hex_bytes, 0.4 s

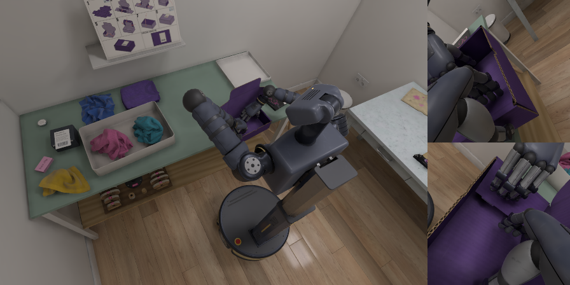R 300 1162 891, -1 100 -1, -84 -1 -54, 94, tips 16 -8 124, 21 101 125, 4 101 125, -13 102 122, -28 101 104. L 217 1142 774, -1 100 6, -85 2 -53, 47, tips 15 -16 124, 21 -78 125, 4 -78 126, -13 -78 121, -27 -80 109. Base. Camera 2001, 5 85 53, 100 -6 0

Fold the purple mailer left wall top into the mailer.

8008008008008008000588008008008008008008008008008008008008008008008017FA80274286D933846800800800800800800800800800800800800800800800800800800
